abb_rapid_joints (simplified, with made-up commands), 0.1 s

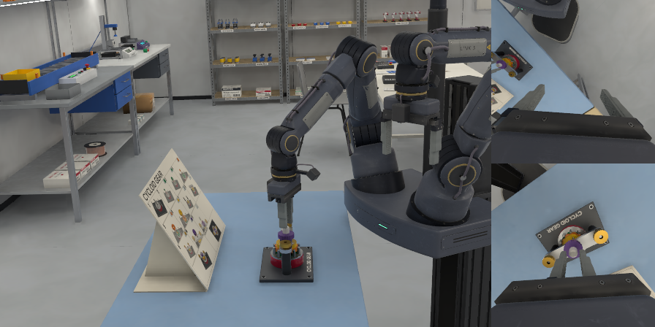R joints -59 57 -45 92 24 53 61, 452 13 131, 0 0 -100, 77 64 0, 25. L joints -21 -11 -22 97 -24 93 16, 311 351 382, 0 0 -100, -31 95 0, 110. Torso joints 583. Base. Camera 1111 1427 775, -35 -89 -29, -92 38 -5
T_ROB_R: MoveAbsJ [-59.3,56.9,-45.2,92.5,23.7,53.3,61.0], v10, fine, tool0;
T_ROB_R: g_MoveTo 24.6;
T_ROB_L: MoveAbsJ [-20.7,-11.4,-21.6,96.7,-24.5,93.2,15.9], v10, fine, tool0;
T_ROB_L: g_MoveTo 110.0;
Set_torso [583.2];
Set_base [0.0,0.0,0.0];

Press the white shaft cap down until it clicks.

T_ROB_R: MoveAbsJ [-59.2,56.8,-45.3,92.3,23.6,53.6,61.0], v20, fine, tool0;
